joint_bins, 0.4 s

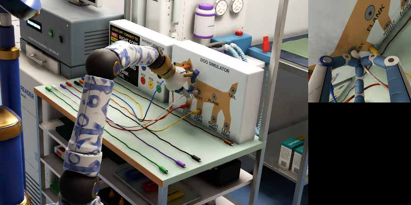R joints -32 17 -5 91 -35 33 -130, 644 212 128, 74 0 -67, -67 -1 -74, 4, tips 0 -9 131, 9 5 134, -9 5 134. Torso joints 369. Base. Camera -536 -1068 842, 57 72 -40, 80 -60 5

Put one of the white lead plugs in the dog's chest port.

129 128 128 128 129 127 127 0 128 128 128 128 128 128 128 128 128 128 128 128 128
